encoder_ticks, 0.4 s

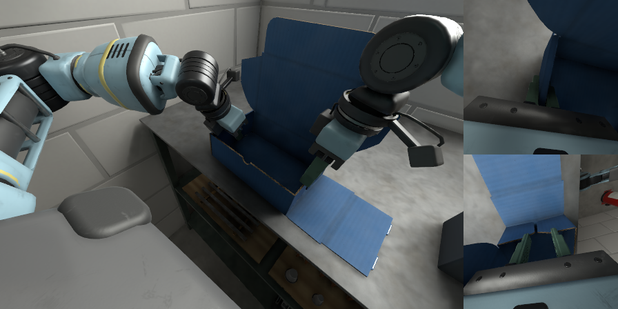R joints 149 6 -104 85 122 -75 171, 484 60 77, -6 15 -99, -99 13 8, 41. L joints 138 65 -99 123 73 -72 53, 537 282 30, 49 -6 -87, -15 -99 -1, 9. Torso joints 297. Base. Head 37 44. Camera 212 50 341, 57 43 -70, 61 -80 0
3748,2120,869,3019,3437,1196,3989,41,3614,2785,927,3450,2879,1233,2652,9,297,0,0,2048,2472,2552

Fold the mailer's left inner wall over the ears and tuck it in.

3741,2119,864,3018,3435,1199,3987,42,3603,2783,924,3449,2868,1241,2657,7,297,0,0,2048,2472,2552
